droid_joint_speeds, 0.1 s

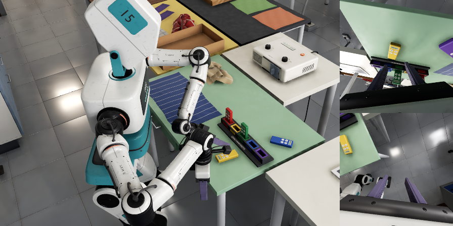R joints 80 68 -78 126 -91 95 -122, 361 -279 912, 0 0 -100, 0 -100 0, 62. L joints 94 -5 -125 108 54 -93 -10, 442 46 819, 65 30 -70, -63 72 -27, 62. Torso joints 340. Base. Camera 384 -1109 1999, -10 75 -65, 99 6 -9

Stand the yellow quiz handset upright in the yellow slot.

[0.00, 0.00, 0.00, 0.00, 0.00, 0.00, 0.00, 0.51, 0.04, -0.40, -0.12, -0.29, 0.21, 0.12, -1.15, 0.52, -0.001, 0.000, 0.000, 0.00]
